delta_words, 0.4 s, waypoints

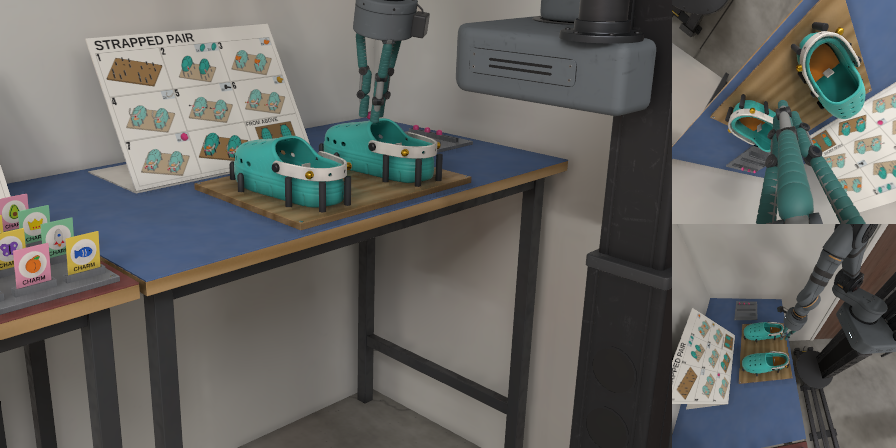R 64 290 1461, -10 98 17, -74 4 -67, 16. Base. Camera 449, 0 32 95, 100 0 0

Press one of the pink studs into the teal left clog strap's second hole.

R left 53 down 18 near 113 tipaway 23 ccw 8 tipright 4 close 7 B500500500
